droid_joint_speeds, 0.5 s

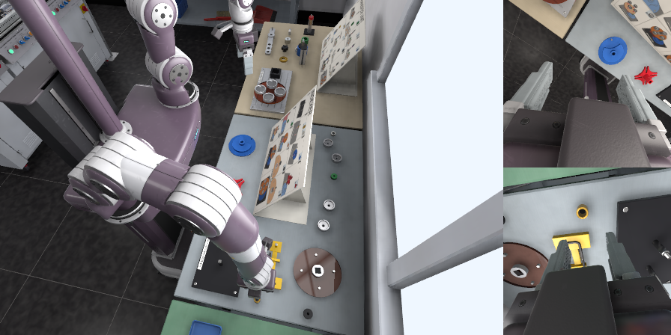R joints 14 46 27 97 3 10 69, 406 -273 879, 0 1 -100, -100 -6 0, 52. L joints 52 2 14 129 1 36 -26, 228 399 1122, 1 0 -100, 45 -89 0, 94. Torso joints 818. Base. Camera 448 -421 1737, -14 53 -84, 98 21 -3

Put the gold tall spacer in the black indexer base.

[0.10, 0.11, -0.02, -0.12, 0.02, 0.02, 0.12, 0.45, 0.00, 0.00, 0.00, 0.00, 0.00, 0.00, 0.00, 0.00, 0.000, 0.000, 0.000, 0.000]
